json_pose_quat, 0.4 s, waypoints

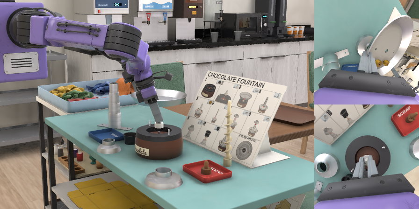R 494 -260 135, 30 -16 -94, -47 -88 0, 12. L 608 63 154, 11 -53 -84, 17 -82 54, 3. Base. Camera -310 -1543 537, 51 83 -23, 85 -53 0
{"right": {"position": [0.494, -0.260, 0.135], "rotation": [0.043, 0.955, -0.239, 0.169], "gripper": 0.012}, "left": {"position": [0.608, 0.063, 0.154], "rotation": [0.281, 0.954, 0.097, 0.028], "gripper": 0.003}, "base": [0.000, 0.000, 0.000]}

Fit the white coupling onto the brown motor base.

{"right": {"position": [0.494, -0.260, 0.122], "rotation": [0.042, 0.955, -0.239, 0.170], "gripper": 0.007}, "left": {"position": [0.607, 0.063, 0.157], "rotation": [0.290, 0.952, 0.097, 0.028], "gripper": 0.000}}
